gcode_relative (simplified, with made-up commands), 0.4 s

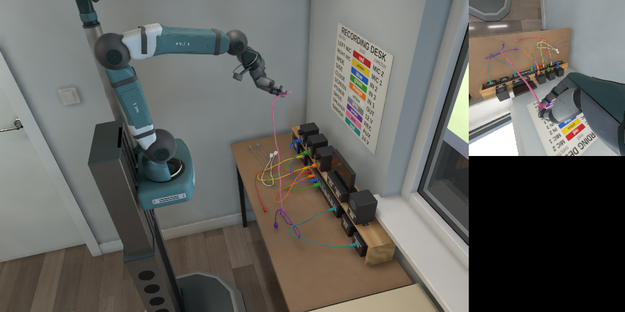R 497 20 661, 72 -47 -51, 2 75 -66, 1, tips 11 35 124, 17 56 126, 6 46 62. Base. Camera 164 -1003 1219, 12 79 -60, 97 -21 -9

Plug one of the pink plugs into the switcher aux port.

G91 G1 X0.3 Y-0.3 Z0.9 A0.0 B0.0 C0.0 S0.0
